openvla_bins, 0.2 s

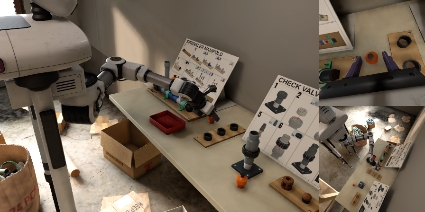R 239 45 1254, 54 47 70, 59 38 -71, 60. Base. Camera 664, 1 -88 -47

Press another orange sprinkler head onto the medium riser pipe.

130 130 131 128 128 128 138 128 128 128
